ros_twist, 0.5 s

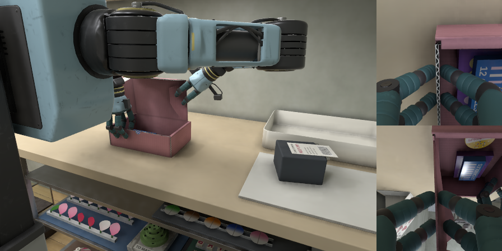R 519 -89 1018, 4 74 -67, -100 -1 -7, 0, tips 19 -10 129, 19 5 130, -19 12 127, -19 -9 128. L 370 64 906, 3 -10 -99, 100 0 3, 1, tips 19 7 131, 19 -10 131, -19 -9 131, -19 8 131. Base. Camera -280 -494 1223, 85 40 -33, 43 -90 1

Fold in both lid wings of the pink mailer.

right_twist: {linear: {x: 0.000, y: 0.000, z: 0.000}, angular: {x: 0.00, y: 0.00, z: 0.00}}
right_gripper: {position: 0.000}
right_thumb: {thumb_x: 0.000, thumb_y: 0.000, thumb_z: 0.000}
right_index: {index_x: 0.000, index_y: 0.000, index_z: 0.000}
right_middle: {middle_x: 0.000, middle_y: 0.000, middle_z: 0.000}
right_ring: {ring_x: 0.000, ring_y: -0.002, ring_z: 0.000}
left_twist: {linear: {x: 0.000, y: 0.000, z: 0.000}, angular: {x: 0.00, y: 0.00, z: 0.00}}
left_gripper: {position: 0.044}
left_thumb: {thumb_x: 0.000, thumb_y: 0.044, thumb_z: 0.001}
left_index: {index_x: 0.000, index_y: -0.039, index_z: 0.000}
left_middle: {middle_x: 0.000, middle_y: -0.039, middle_z: 0.002}
left_ring: {ring_x: 0.000, ring_y: 0.042, ring_z: 0.001}
cmd_vel: {linear: {x: 0.000, y: 0.000}, angular: {z: 0.000}}
